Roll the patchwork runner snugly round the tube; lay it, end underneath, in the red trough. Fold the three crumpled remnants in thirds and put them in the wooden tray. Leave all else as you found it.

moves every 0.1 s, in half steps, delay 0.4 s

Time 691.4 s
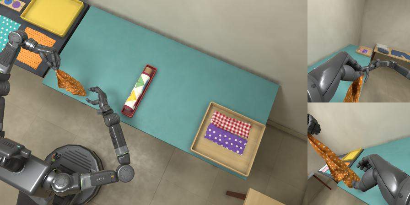C573 R403854370412534532529486595046t514516624i521577626m504577625r488577622l472579610e459857257 L372796388533563430406521474000t513459624i521451625m503451627r487453622l472451609e291812366

hold
hold
hold
hold
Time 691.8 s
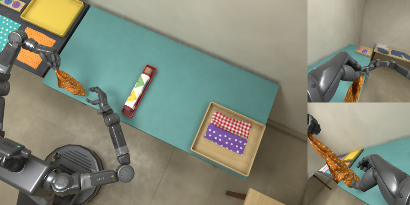C573 R403854370412534532529486595046t514516624i521577626m504577625r488577622l472579610e459857257 L372796388533563430406521474000t513459624i521451625m503451627r487453622l472451609e291812366

hold
hold
hold
hold
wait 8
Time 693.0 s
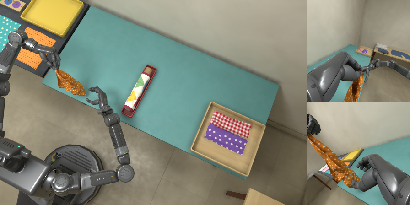C573 R403854370412534532529486595046t514516624i521577626m504577625r488577622l472579610e459857257 L372796388533563430406521474000t513459624i521451625m503451627r487453622l472451609e291812366

hold
hold
hold
hold
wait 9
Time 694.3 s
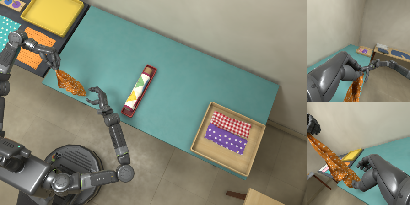C573 R403854370412534532529486595046t514516624i521577626m504577625r488577622l472579610e459857257 L372796388533563430406521474000t513459624i521451625m503451627r487453622l472451609e291812366

hold
hold
hold
hold
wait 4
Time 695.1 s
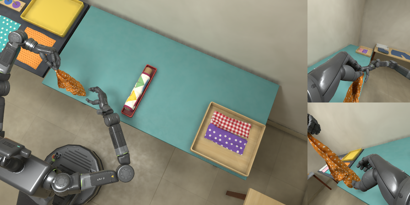C573 R403854370412534532529486595046t514516624i521577626m504577625r488577622l472579610e459857257 L372796388533563430406521474000t513459624i521451625m503451627r487453622l472451609e291812366

hold
hold
hold
hold
hold
